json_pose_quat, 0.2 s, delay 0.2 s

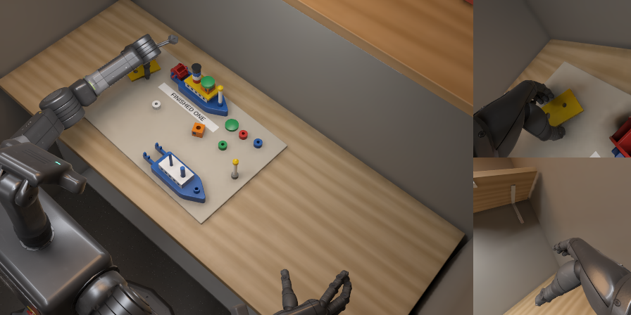R 328 -473 405, 86 38 -33, 49 -80 34, 96, tips 15 -12 123, 21 106 124, 4 106 125, -13 107 122, -28 104 102. L 660 444 25, 0 2 -100, -28 -96 -1, 67, tips 15 -6 124, 21 -88 126, 4 -88 125, -13 -88 121, -27 -90 109. Base. Camera -60 -574 1405, 41 33 -85, 67 -74 3
{"right": {"position": [0.328, -0.473, 0.405], "rotation": [0.014, -0.754, -0.315, -0.576], "gripper": 0.096, "thumb": [0.015, -0.012, 0.123], "index": [0.021, 0.106, 0.124], "middle": [0.004, 0.106, 0.125], "ring": [-0.013, 0.107, 0.122], "little": [-0.028, 0.104, 0.102]}, "left": {"position": [0.660, 0.444, 0.025], "rotation": [0.008, -0.990, 0.142, 0.002], "gripper": 0.067, "thumb": [0.015, -0.006, 0.124], "index": [0.021, -0.088, 0.126], "middle": [0.004, -0.088, 0.125], "ring": [-0.013, -0.088, 0.121], "little": [-0.027, -0.090, 0.109]}, "base": [0.000, 0.000, 0.000]}

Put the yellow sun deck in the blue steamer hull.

{"right": {"position": [0.328, -0.473, 0.404], "rotation": [0.014, -0.754, -0.315, -0.577]}, "left": {"position": [0.661, 0.443, 0.023], "gripper": 0.051, "thumb": [0.015, -0.013, 0.124], "index": [0.021, -0.081, 0.126], "middle": [0.004, -0.077, 0.125], "ring": [-0.013, -0.079, 0.121], "little": [-0.027, -0.081, 0.110]}}
